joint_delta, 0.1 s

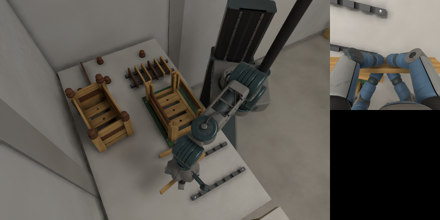R joints -6 39 28 78 0 73 53, 595 -224 145, 0 0 -100, 7 -100 0, 12, tips 0 -16 155, 15 0 156, 0 15 156, -15 0 156. Torso joints 587. Base. Camera 809 -260 979, -51 -7 -86, -15 99 1

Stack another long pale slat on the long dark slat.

R530522415554500538318488t500521487i467500477m500468477r532500477 B500500500
